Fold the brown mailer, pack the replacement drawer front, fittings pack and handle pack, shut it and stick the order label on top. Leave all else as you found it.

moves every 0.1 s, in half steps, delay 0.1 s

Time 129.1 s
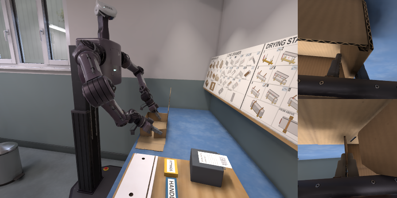C512 R527599449583554515483499599002e462522373 L533602523558581489517501599026e480511603

L504512516503500501490
L503510514504500500474
hold
L503510514504498500500
hold
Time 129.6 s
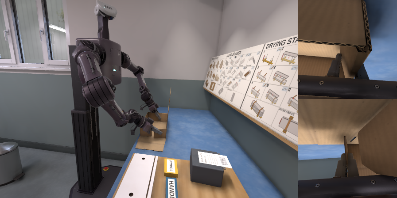C512 R527599449583554515483498599002e462522373 L533602523558581488518502598024e479510603

hold
hold
L502508510
L501504508
hold
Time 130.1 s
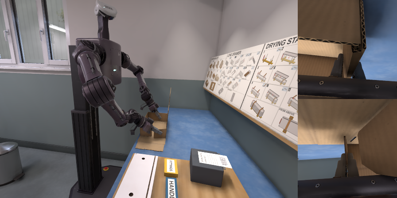C512 R527599449583554515483498599002e462522373 L533602524558581487517503598015e479509604

hold
hold
hold
L500512500500502500508
L500518500
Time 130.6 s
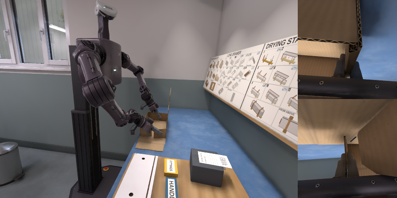C512 R527599449583554515483499599002e462522373 L533602525558581490517500599009e479510603

L500526500
L500532500500500500510
L500530500
hold
L504514500
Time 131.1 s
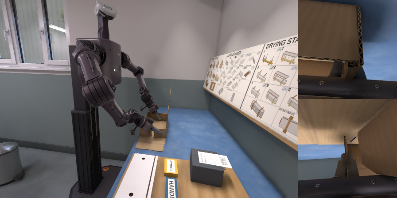C512 R527599449583554515483499599002e462522373 L533605524557581490517500599019e479511603

hold
hold
L504506500
L506502500500500496481
L506502500
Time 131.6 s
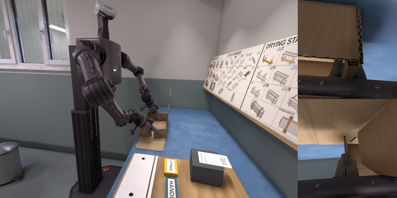C512 R527599449583554515483498599002e462522373 L533605524556582490517500599019e479511603

hold
hold
hold
hold
L504504499
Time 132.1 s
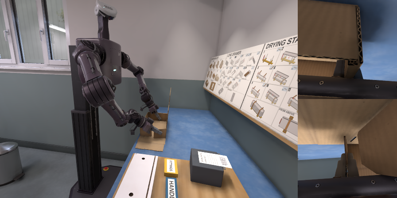C512 R527599449583554515483499599002e462522373 L533605525557581491517500599009e479511603

hold
hold
R500512500497498497532
hold
hold
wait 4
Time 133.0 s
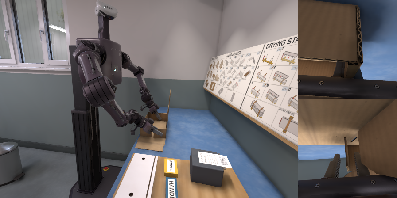C512 R528599449583554515483499599034e462522373 L533605524557581490517500598009e479511603

hold
R498502511
R500496528
R504490539
R508488544e525514527
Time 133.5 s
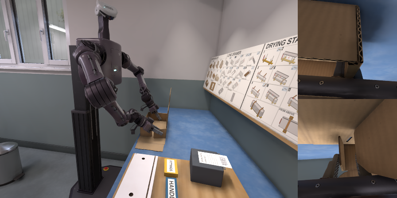C512 R528598453583554515483499598034e463523374 L533605524557582490517500599009e479511603

R506492534e522508524
R502496516
R491476505499498498494 L501504497499502498500
R482438498
R478426480509496507490
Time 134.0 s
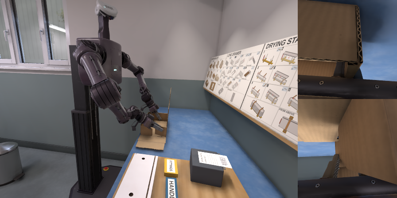C512 R528593458583553514483500599034e466524378 L533605525557582489517501599009e479510603

R473450455521496522500e443412416
R466472438528496530485e423394413
R464484421530496536500
R465494411532496539494
R463500405532496541500
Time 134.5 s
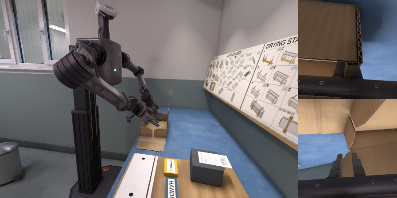C512 R521582442569566529483475595013e449503359 L533605524557581490517500599009e479511603

R463506405532494541495
R464522409532492539500
R465536413531490538494
R468550418530490536500
R474552431526492531500
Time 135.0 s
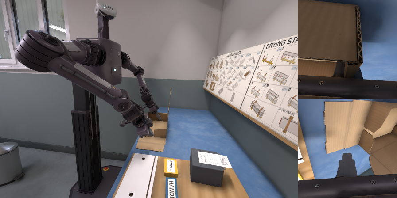C512 R511588418540573555491444582000e428491354 L533605524557582490517500599009e479511603

R484532463515494518500
R494508489
hold
hold
hold
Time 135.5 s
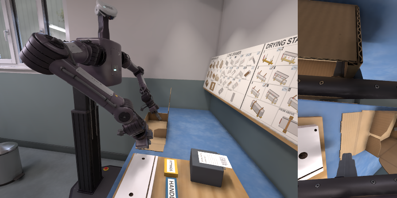C512 R508594411530571563495435576000e431492354 L533605524557581490517500599009e479511603

hold
R501500502
R501500504
hold
hold
hold
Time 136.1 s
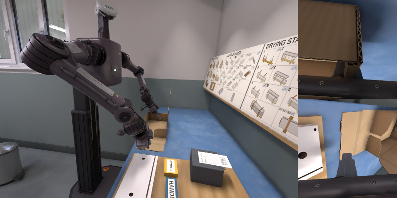C512 R509594411530572563495435576000e432492354 L533605524557581490517500599009e479511603

R500504500498500501500 L501504502497500499500
R499520496498500507500 L501504502491500499500
R500536494499502513500 L501504504483500500500
R501542502499502513500e541514506 L501504504479500501500
R502538512499500509500e543514507 L501504504481500501500
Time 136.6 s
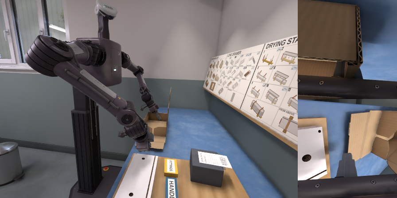C512 R509598410527574562499436576000e435494355 L533605524556581485517506598009e478509604

R505528526499500503500 L501504504
R504516539500500496500
R505506547504498492500 L501504502497500499500
R505500549505498490500 L501504502499500498500
R506498545507498489500 L501504502508500497500
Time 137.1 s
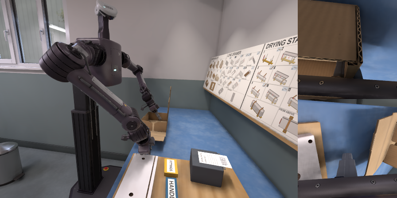C512 R510605418526573563500435576000e443498356 L533604525555581478517514597009e477507605

R505492537507498489524 L500504500515500494500
R503472520504500492500 L500504500518500496500
R502452512502500493540 L500504500515500494500
R503448518500500494540 L500504500509500497500
R504454533499500496540
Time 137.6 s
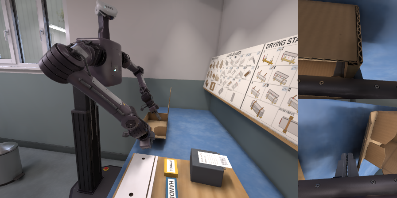C512 R512600426531568566493432573009e441498356 L533605524557581488517502598009e479510603

R505462543499500496529
R507468548500500496519
R508478555e525504505
R508488557499500496500e533506507
R511494558498498494500
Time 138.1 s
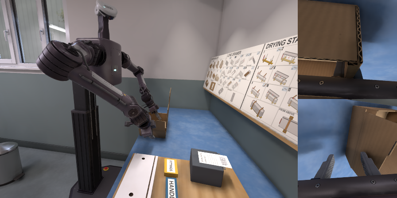C512 R514590437534567566491433573057e442497356 L533605524557581489518501598009e479511603

R511498558498500494500
R512504555496502495500
R511510552490502497497
R512512545485506499500
R509512537478508499500 L502504499499500498500
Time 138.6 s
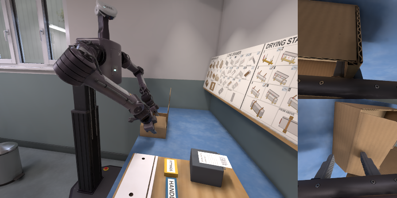C512 R517591451537569563489436576056e451501359 L533605525557581490517500598009e479511603

R507510525472510500500
R506510511472512500500e544504522
R503506503480508499500
R501502497
hold
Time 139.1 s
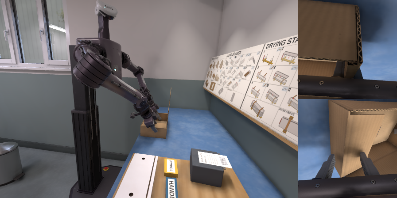C512 R519593457542579544495453588054e461503364 L533605525557582490517500599009e479511603

hold
hold
hold
R501506497489504500500
R502508499479508501500
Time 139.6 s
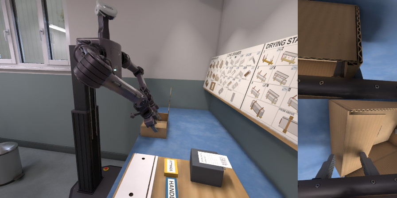C512 R519593457542580544495454589054e461503364 L533605525557582490517500599009e479511603

R503508501477510500500
R502510499476512498496
R501512497476512498500
R503514497475510496493
R504518499476510494500
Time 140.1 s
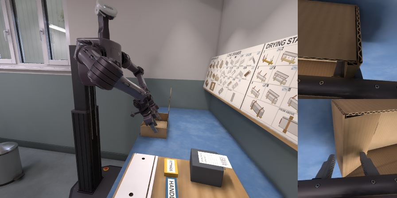C512 R520595456546586523504473596054e470506370 L533605525557582490517500599009e479511603

R503524497478512491488e538524544
R503526497478512491500e536528544
R504528494479510491487
R503530490479510489500
R500526489481512488494
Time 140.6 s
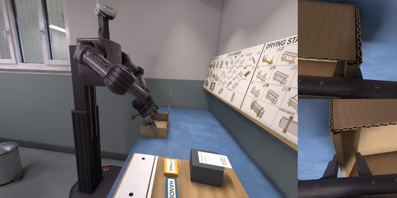C512 R521600456554584500512492599029e479512381 L533605525557582490517500599009e479511603

R501514485489508493497
R499510481496502500497
R499510481
R499510481496502501490
R501510485496502501473
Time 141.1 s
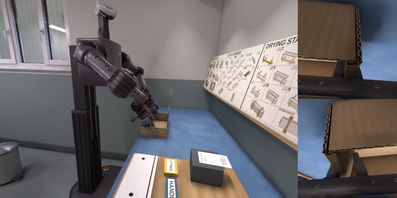C512 R521602455558581492516498599027e480516384 L533605525557582490517500599009e479511603

hold
hold
R500510487
R500508489
R501504491
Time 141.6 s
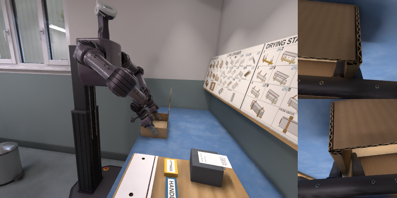C512 R521602454559580493517497599016e480514383 L533605524557582490517500599009e479511602

hold
hold
hold
R499512498500500500508
R499518498
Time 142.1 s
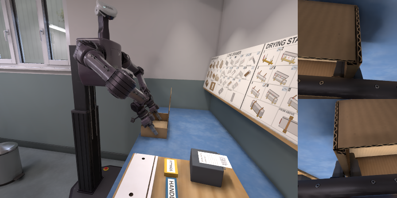C512 R521602453558581490517500599009e479516384 L533605525557582490517500599009e479511603

R499526498
R499532498500502500510
R499526498501502502508
R501514497
hold
